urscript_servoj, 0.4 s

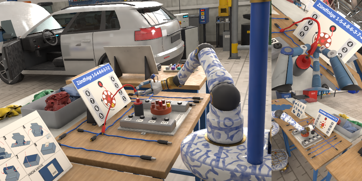R joints 68 64 21 74 76 62 -44, 611 -374 979, 91 37 -18, 38 -93 1, 9, tips 0 -27 145, 5 0 146, -5 1 147. Torso joints 543. Base. Camera -95 1100 1496, 42 -86 -30, -91 -41 -9
servoj([1.1825, 1.1163, 0.3691, 1.2857, 1.3254, 1.0881, -0.7611])
rq_move(240)
set_thumb([0.000, -0.027, 0.145])
set_index([0.005, 0.000, 0.146])
set_middle([-0.005, 0.001, 0.147])
set_torso([0.543])
set_base([0.000, 0.000, 0.0000])

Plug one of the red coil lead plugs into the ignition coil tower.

servoj([1.1961, 1.1458, 0.3861, 1.2786, 1.3425, 1.1110, -0.7881])
rq_move(203)
set_thumb([0.000, -0.004, 0.134])
set_index([-0.027, -0.016, 0.117])
set_middle([0.028, -0.016, 0.116])
set_base([0.000, 0.000, -0.0004])
